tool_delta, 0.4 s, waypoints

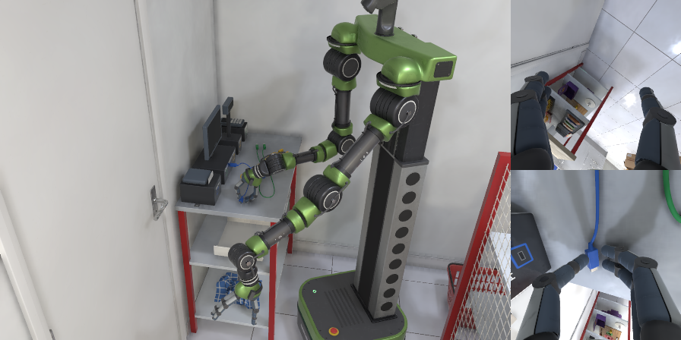R -56 1232 1758, -34 94 3, 93 34 -11, 17, tips 0 -19 145, 12 16 147, -12 16 146. L -71 1262 1091, -40 88 -27, 88 45 18, 126, tips 0 75 145, 12 -74 147, -12 -74 147. Base. Camera 2116, 0 53 85, 100 0 0

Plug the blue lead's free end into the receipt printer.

R500501506469500499499t500501501i500500500m500500500 L500500501 B500500500
